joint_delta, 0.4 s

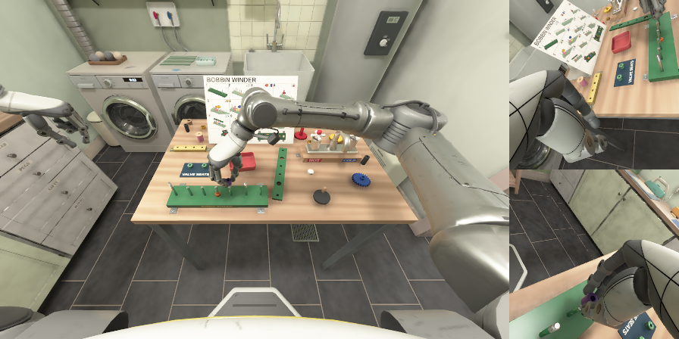R joints 78 36 -64 117 104 -64 -28, 457 81 102, 0 0 -100, -50 86 0, 9, tips 17 39 134, 25 64 135, 7 63 135, -11 47 60. L joints 20 101 -10 102 128 -68 -42, 518 509 201, 0 -1 -100, -58 82 -1, 5, tips 16 -36 134, 17 -66 135, 7 -47 80, -11 -44 71. Torso joints 634. Base. Head 0 48. Camera 134 3 511, 67 0 -75, 0 -100 0

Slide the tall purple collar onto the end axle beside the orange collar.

R491499494503485508498491t499508497i500497499m500496498r500500500 L499500500499501500499501t500500500i501500500m500500500r500500500 B500500500 E500500
